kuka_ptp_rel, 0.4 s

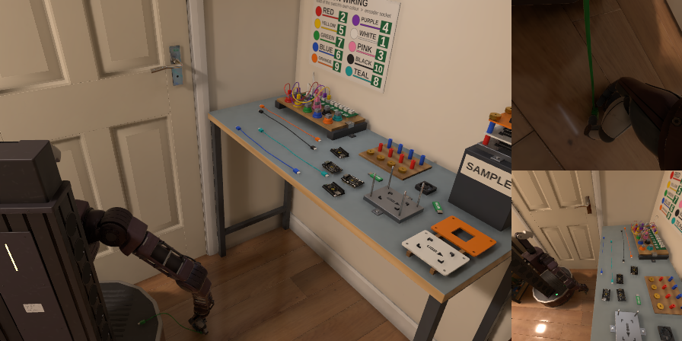R joints -4 47 -53 57 80 -21 -58, 168 -375 7, -33 -33 -89, 60 65 -46, 10, tips 15 22 91, 15 54 90, 6 36 62, -8 33 56, -18 33 50. Torso joints 166. Base. Camera -856 -541 1446, 85 -4 -53, -4 -100 1

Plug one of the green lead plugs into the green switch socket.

PTP_REL {A1 -0.01, A2 0.04, A3 -0.01, A4 0.08, A5 -0.06, A6 0.00, A7 0.09}
GRIP(3.9)
SET_thumb({thumb_x -0.5, thumb_y 5.1, thumb_z 0.0})
SET_index({index_x 0.5, index_y -5.3, index_z 0.7})
